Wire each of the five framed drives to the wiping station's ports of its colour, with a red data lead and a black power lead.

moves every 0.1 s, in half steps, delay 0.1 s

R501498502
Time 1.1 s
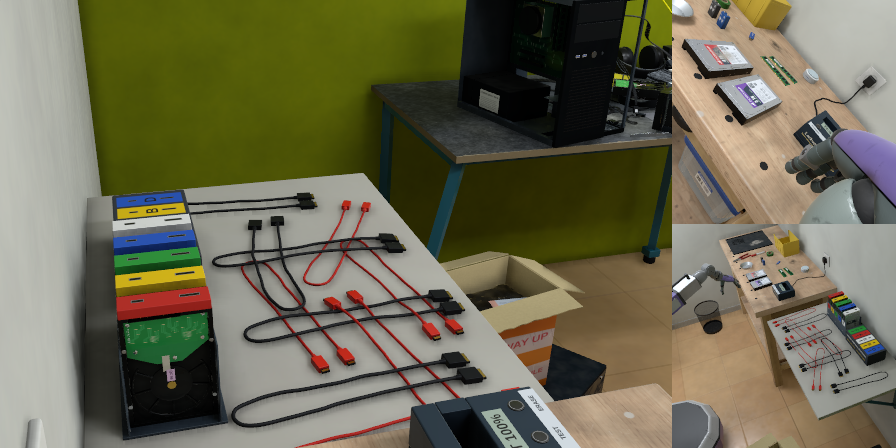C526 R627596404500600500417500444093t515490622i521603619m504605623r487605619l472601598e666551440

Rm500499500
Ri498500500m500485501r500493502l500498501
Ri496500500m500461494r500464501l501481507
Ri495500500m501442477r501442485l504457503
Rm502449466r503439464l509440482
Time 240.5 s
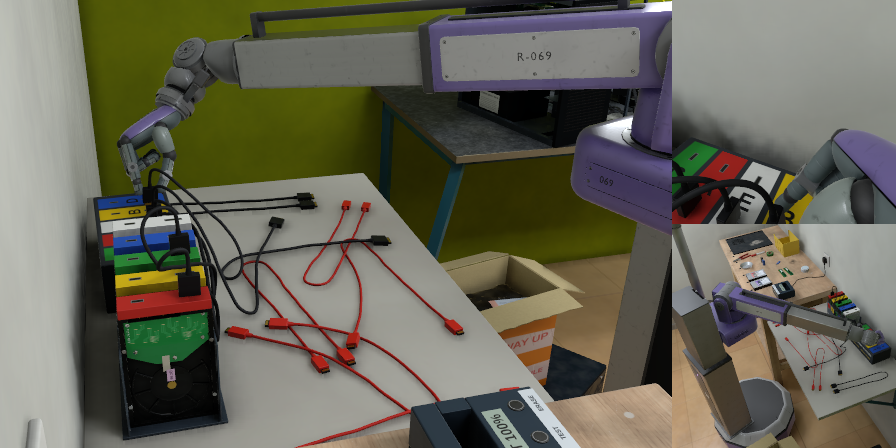C526 R430627533519585451406500465002t515532622i515565623m507533570r492529563l483531556e468582560

R501512497496508497500
R501512497
R502508499
R502506499
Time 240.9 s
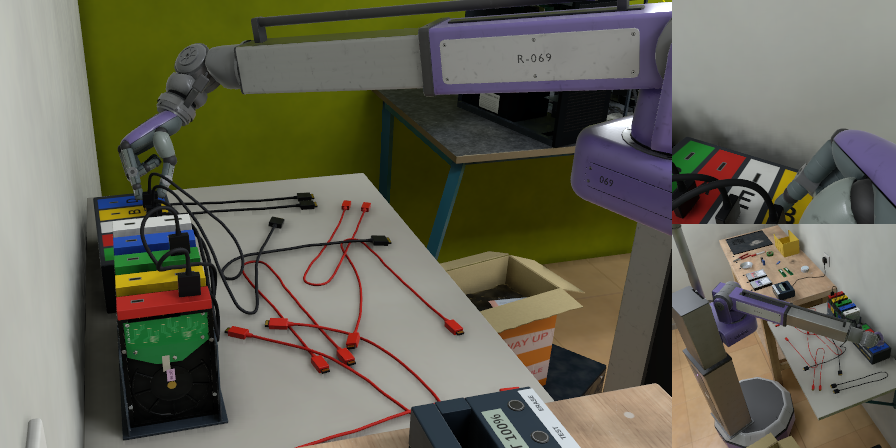C526 R430629533518584449405501468002t515532622i515565623m507533570r492529563l483531556e468584560

R500506500
R500506500t502520493i502482496
Rt502523490i503479494
Rt502527489i504476493
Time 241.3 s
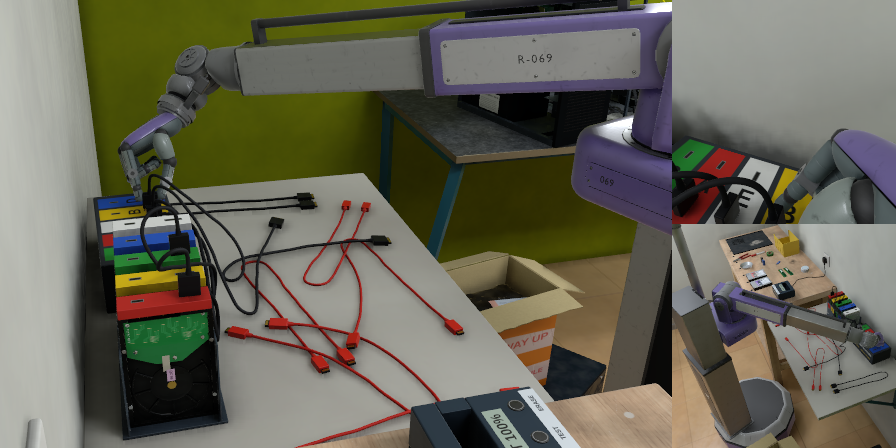C526 R429630533518584448405501468002t516532622i515565623m507533570r492529563l483531556e468585560

Rt503529487i505473491
Rt503531485i505469489
Rt502529487i505471490
Rt502526489i504474492
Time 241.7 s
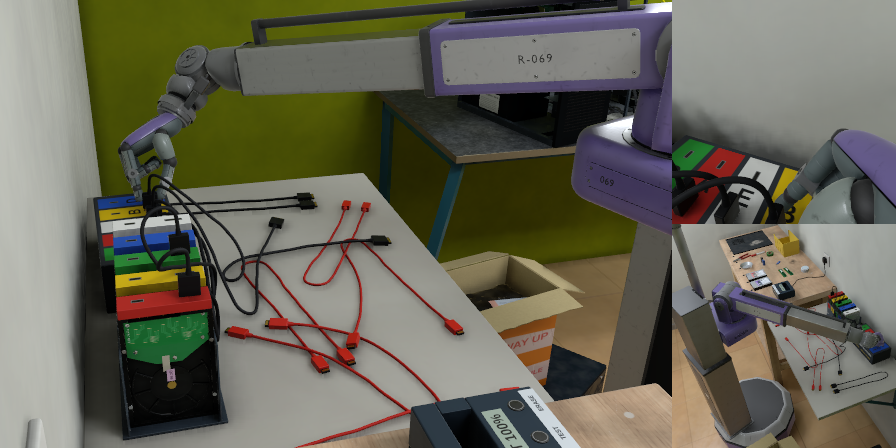C526 R430630533518584448405500468002t516532622i516565623m507533570r492529563l483531556e468585560

R500502500505500502500t502525490i503476493
R499504503516500506500t502523490i504477493
R499504503524500509500t501523491i503478494
R500502500527500510500t501522491i502479494
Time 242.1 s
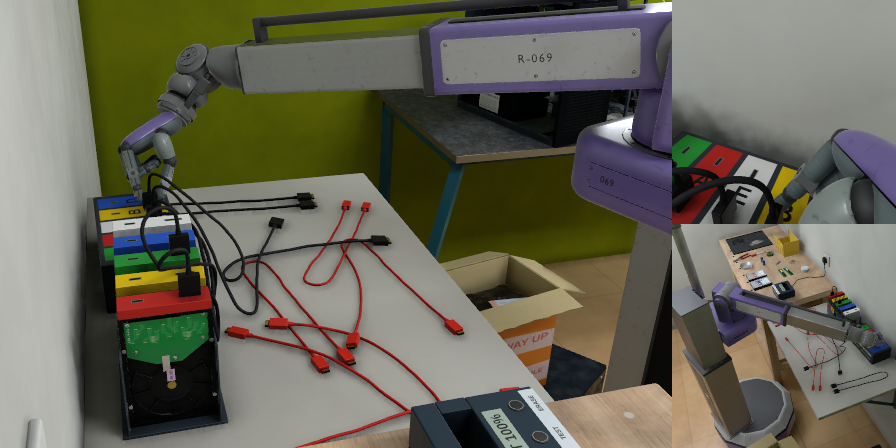C526 R429630534516587454405500468002t516532622i516565623m507533570r492529563l483531556e469584559

R501504497521500508500
R503506496t500521492
R501506497505500502500i503480494
hold
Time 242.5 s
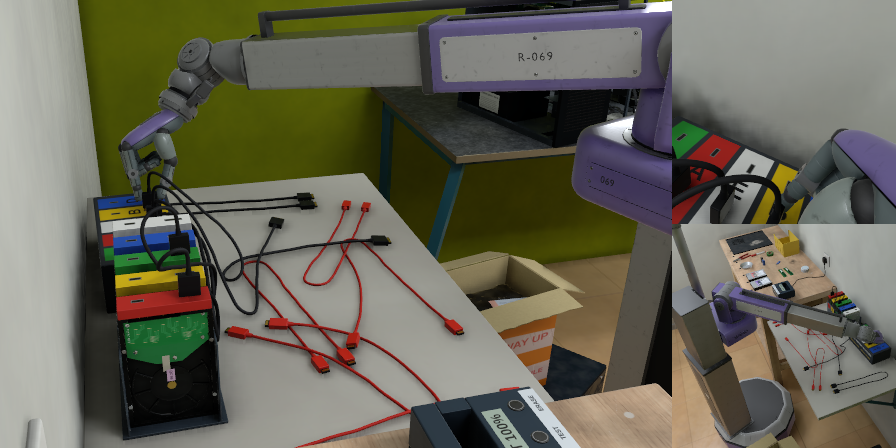C526 R429630534512592463405500468002t516532622i515565623m507533570r492529563l483531556e471581554

R500506500502500499500
hold
hold
Rt501530486i505470490m500500501r500501500l501500502
R500508500502498499500t503536481i507463485
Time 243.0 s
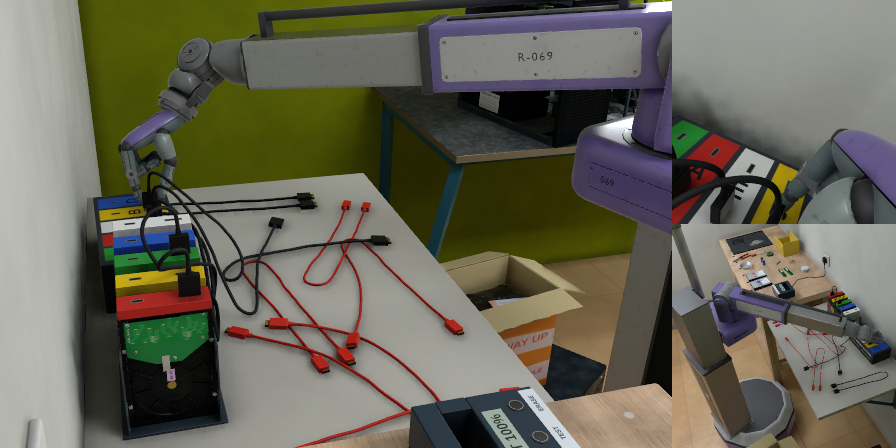C526 R429630534512592464405500468002t516532622i515565622m507533570r492529563l483531556e471581554

Rt503537480i507462484r500500499l500500501
R502508499
Rm500500499
hold
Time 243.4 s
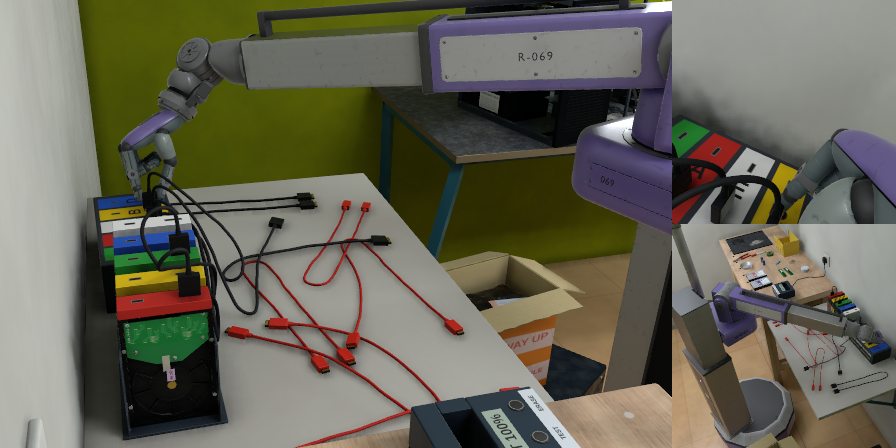C526 R430630534513593464405501467001t516533622i516565623m507533571r492529564l483531557e471581554

R497510499
R495510498
R495510498
R496512497
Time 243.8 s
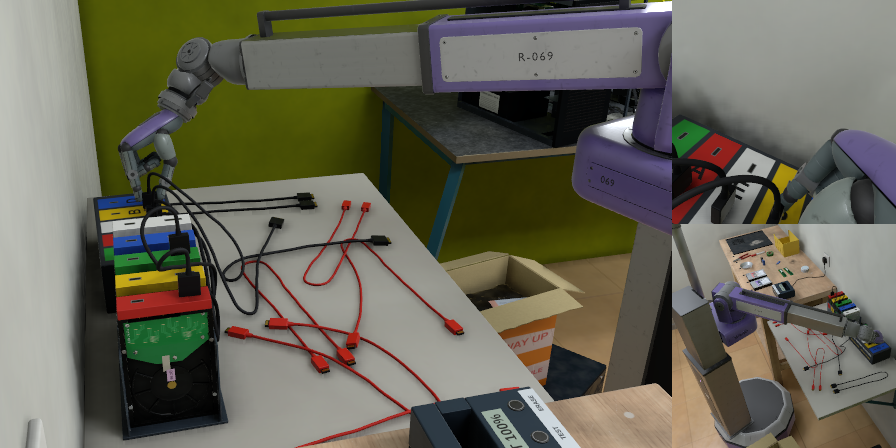C526 R429630534513593464405501467001t516533622i516565623m507533570r492529564l482531557e470581553

R499512498
R501512502
R501514502
R500514500
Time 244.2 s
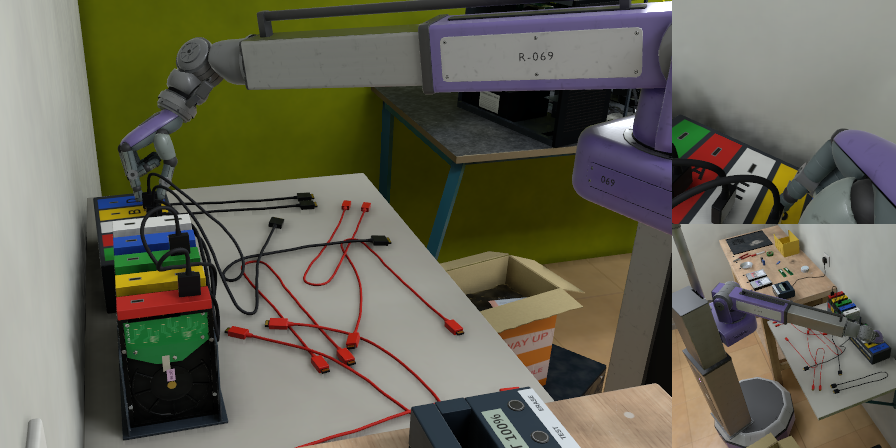C526 R429630533513593464405501467001t516533622i516565623m507533570r492529564l482531557e470581553

hold
hold
R498512501500502500500t503539478i507459481l501500500
R499512503t504539477
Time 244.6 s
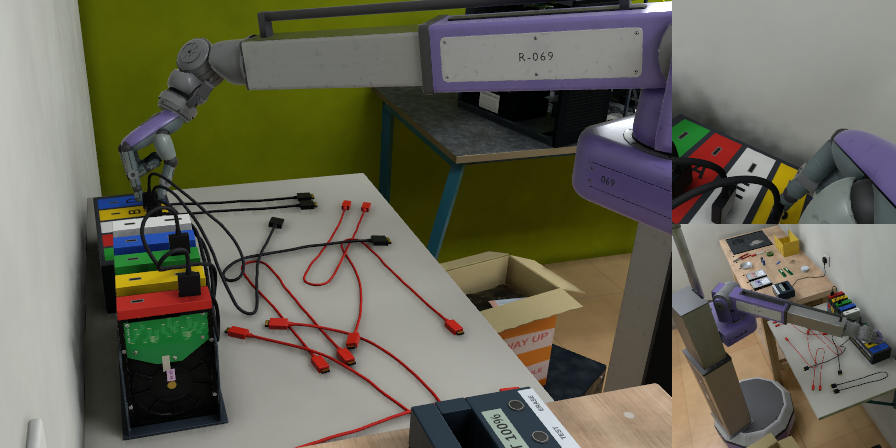C526 R430630533513593464405500467001t516533622i516565623m507533570r492529564l482531557e471581554

R498514501502496499500i508458480
R497514499502490499500i507458480
R498514501
hold
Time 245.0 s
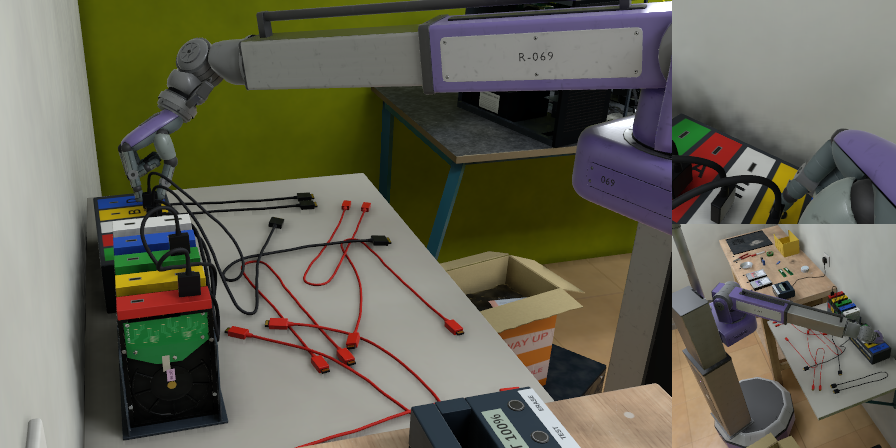C526 R429630534513592464406500465001t516533621i516565623m507533570r492529564l483531556e470581554

R500516500502504499500
R502516499502510499500
R501516497502514499500t505539477
R499516498502516499500
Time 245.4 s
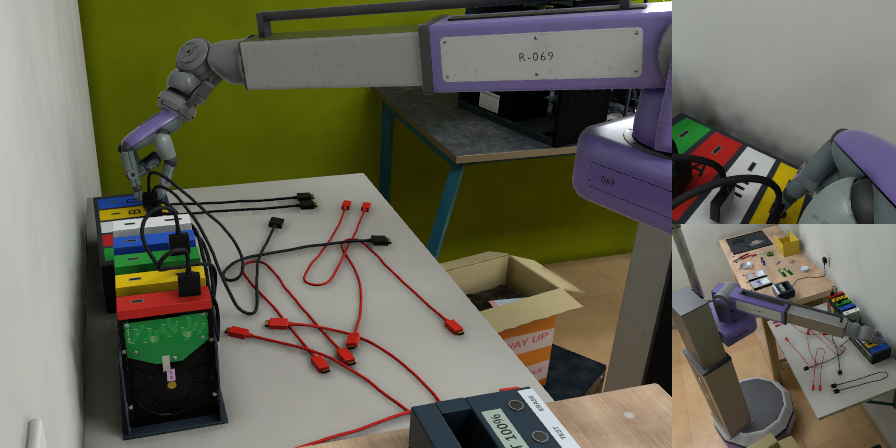C526 R430630534513592464406500467000t516533621i516565623m507533570r492529564l483531556e470581554

hold
R500518500
R498518501502494499500
R497518499500488500500
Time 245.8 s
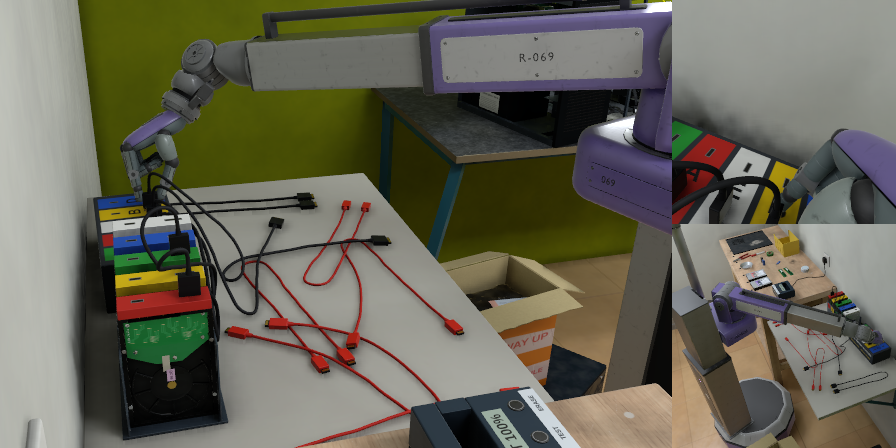C526 R430630534510593463404500473001t516533621i516565623m507533570r492529564l483531556e473581553

R496518500500484500500
R496518497502484499500
R497518499
hold
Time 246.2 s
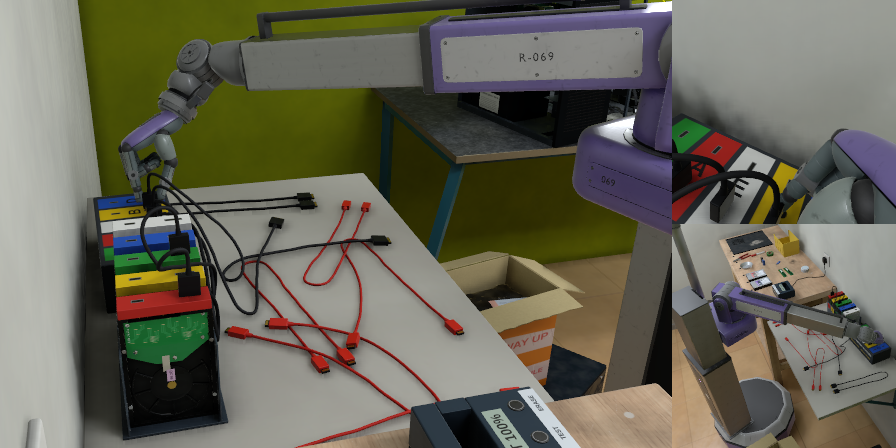C526 R429630534513592464406500465001t519533621i516565623m507533570r492529564l483531556e470582555

R500518500502504499500
R502518499502510499500
R501518497502516499500
R499520498502516499500
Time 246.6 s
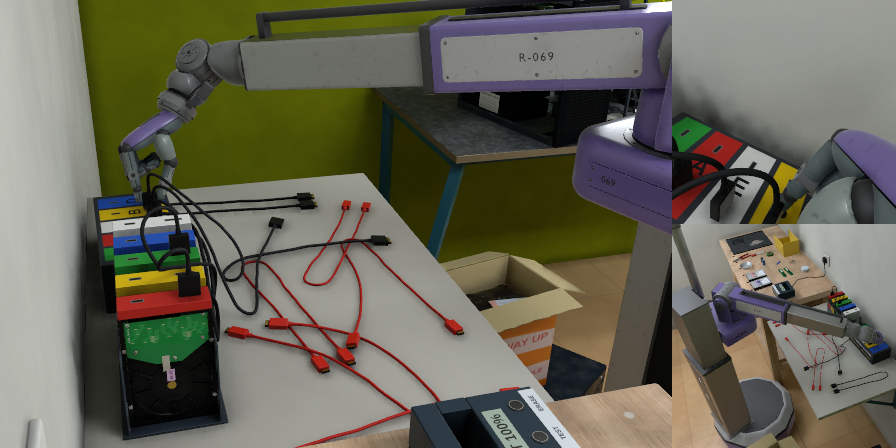C526 R429630534513593464406500465000t519533621i516565623m507533570r492529564l483531556e470582554

hold
R498520501
R498520501502494499500
R497520499502490499500
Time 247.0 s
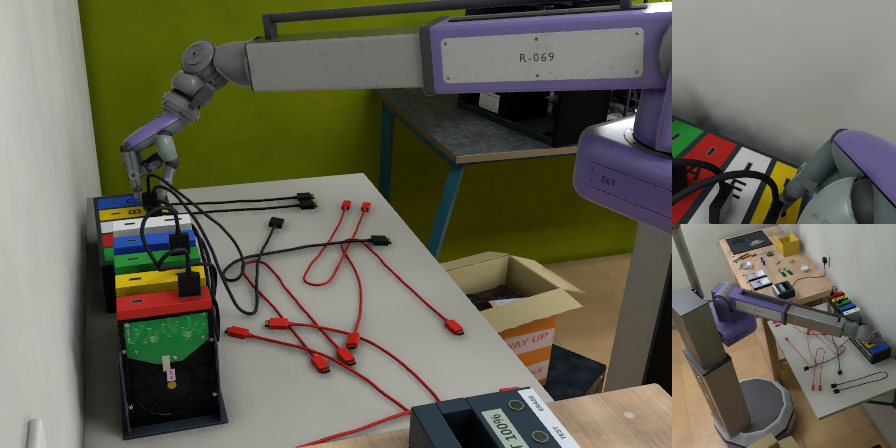C526 R430630534510593464404500472000t519533621i516565623m507533570r492529564l483531556e472582553

R497520499502492499500
hold
hold
R498520501501494497500
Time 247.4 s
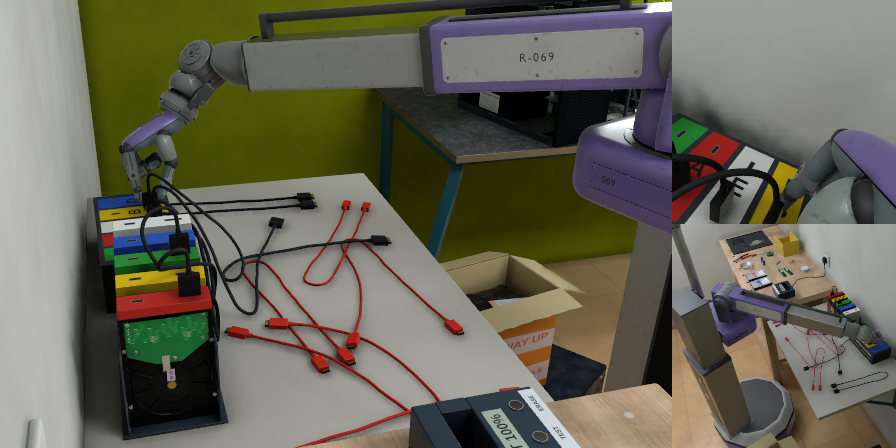C526 R429630534512593464405499468000t519534621i516565623m507533570r492529564l483531556e471582554

R496520502501488497500t503540476i508457479
R496520502502484499500
R497520499502486499500
R497520499502490499500
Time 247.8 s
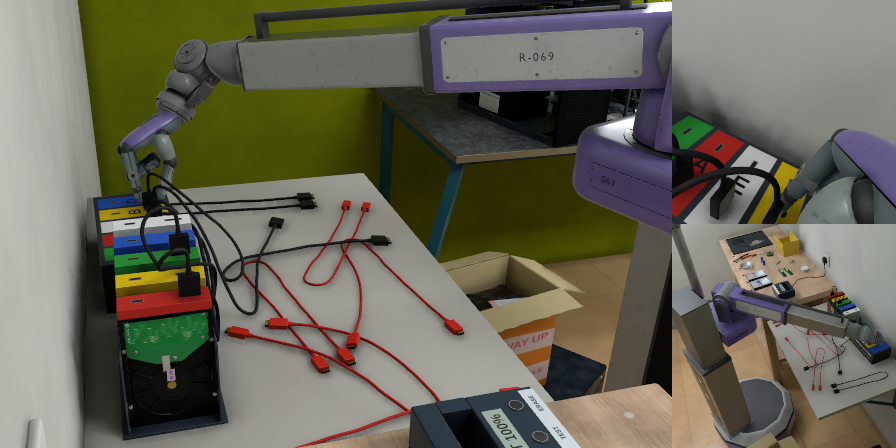C526 R429630534514592465407500463000t520534621i516565623m507533570r492529564l483531556e469582555

R498520501
R500520500502504499500
R502520499502512499500
R502520499502516499500
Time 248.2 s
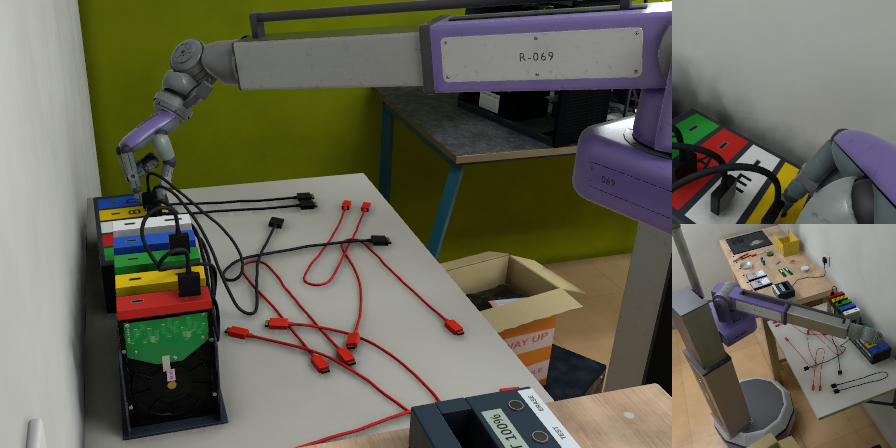C526 R429631534515593465409500459000t521534621i515565623m507533570r492529564l483531556e467582556

R499520498502516499500
R500520500502512499500
hold
R497520499502496499500
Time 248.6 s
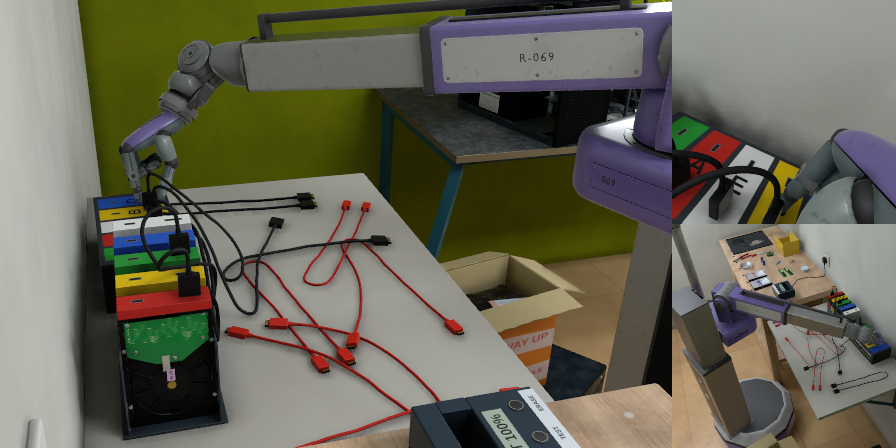C526 R429631534512593464406499466000t521534621i516565623m507533570r492529564l483531556e471582554

R497520499502490499500
hold
R497520499501496497500
hold
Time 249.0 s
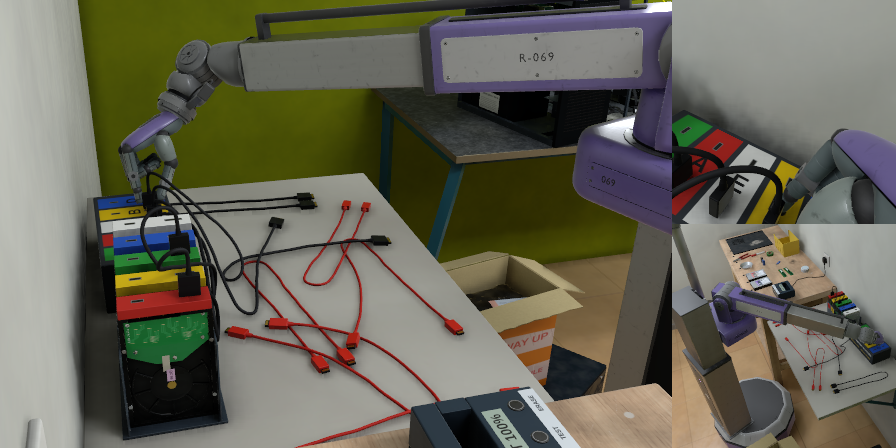C526 R429631534513593465407499464000t520534621i515566623m507533570r492529564l483531556e469582555

hold
R499518498502494499500
R498518496502488499500
R498518496502484499500t501538477
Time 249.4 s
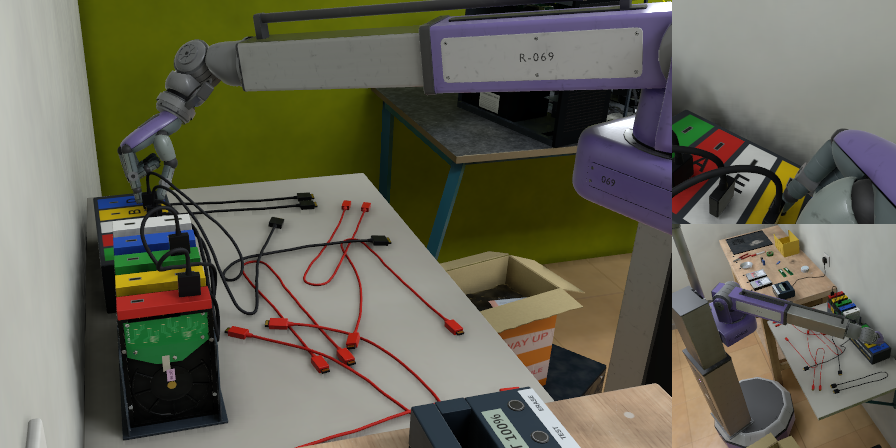C526 R429631534514592465408500461000t521534621i515566623m507533570r492529564l483531556e469582556

R498518496502484499500
R499518498502484499500
R499518498502486499500
hold
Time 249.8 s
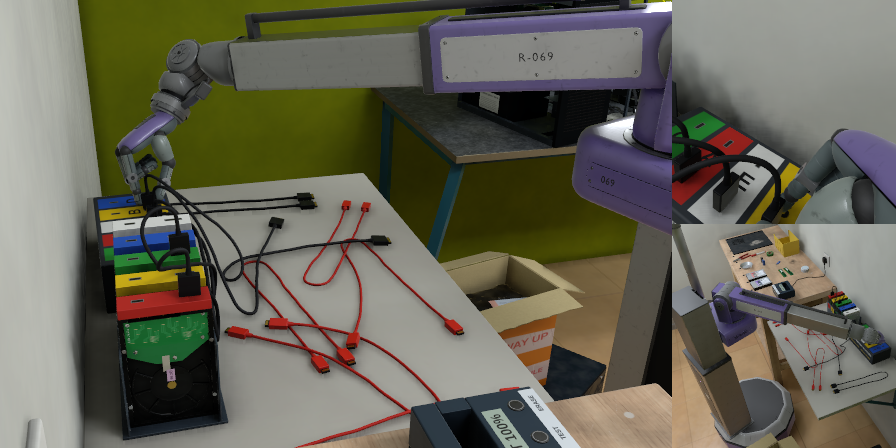C526 R429631534518593467412500452000t523536620i515566623m507533570r492529564l483531556e465582557

Rt498535480i509457480
R499514498502506499500
R502514499502512499500
R502514499500514500500
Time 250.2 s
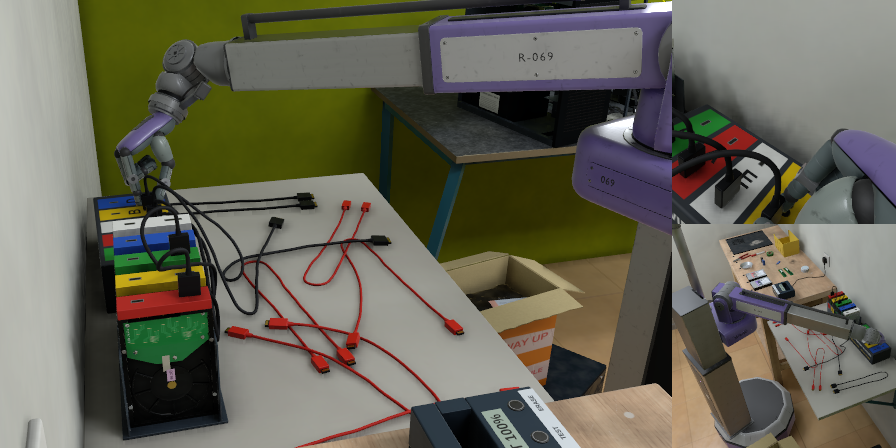C526 R429631534519593467414500449000t524536620i515566623m507533570r492529564l483531556e464583557

R502514499500512500500
R499516498
R499516498502502499500
R498516496502494499500
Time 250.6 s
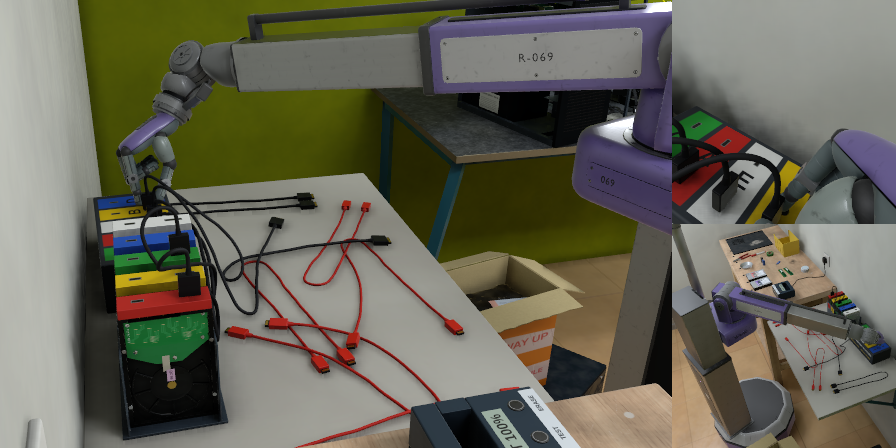C526 R429631534517592466410500456000t524536620i515566623m507533570r492529564l483531556e467583556

R498516496502488499500
R499516498500488500500
hold
R499516498502500499500
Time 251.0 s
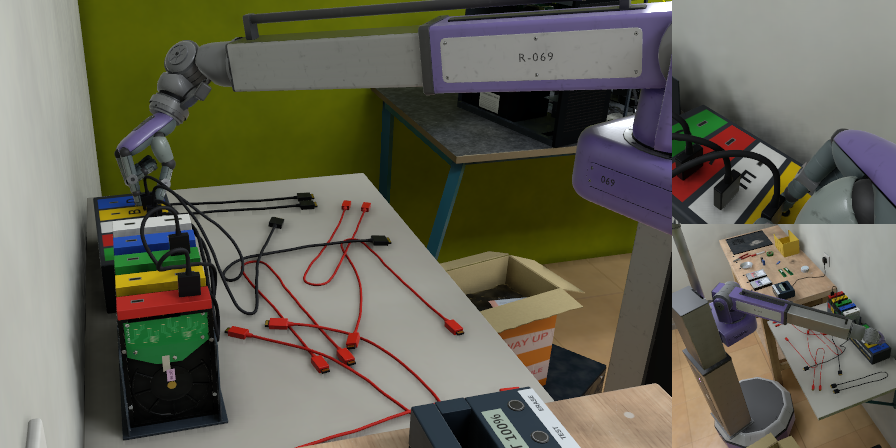C526 R429632534519592467413500451000t524536620i515567623m507533570r492529564l483531556e464583557

R501516497502506499500
hold
hold
hold
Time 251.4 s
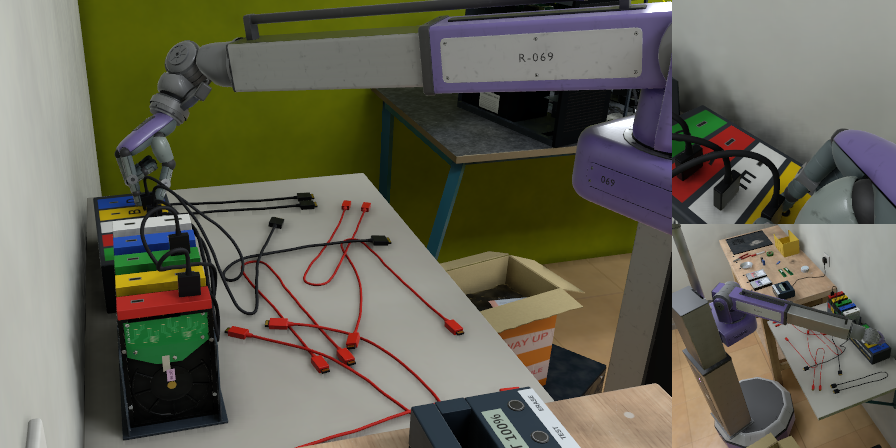C526 R429632534518592466412500452000t525536620i515566623m507533570r492529564l483531556e465583557

R500516500
R501516502
R502516504
R504516503
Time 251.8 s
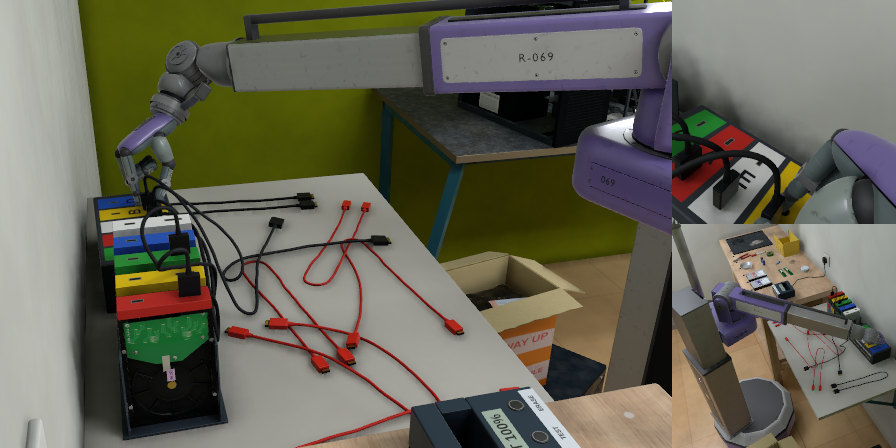C526 R429632534518592466412500452000t525536620i515567623m507533570r492529564l483531556e465583557

R503516501502498499500
R503516501502494499500
R503516501502492499500
R502516499
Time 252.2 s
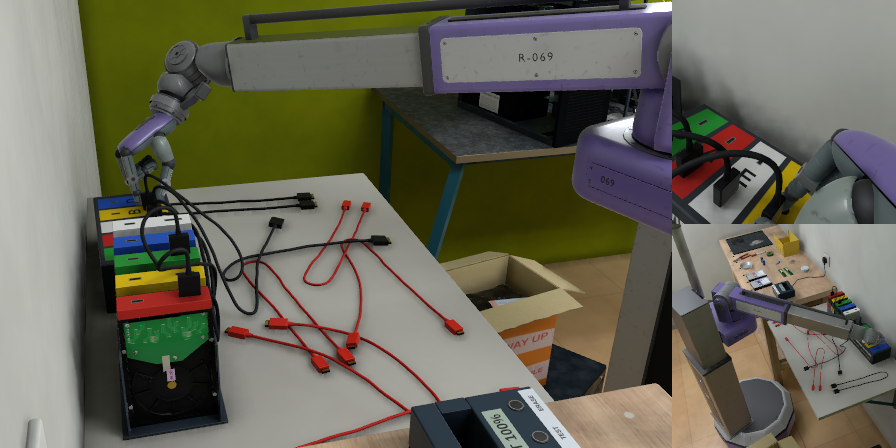C526 R429632535519592467413500450000t525537620i515567623m507533570r492529564l483531556e465583558

R503516501502504499500
R504516500502510499500
R504516500502512499500
R504518498502512499500
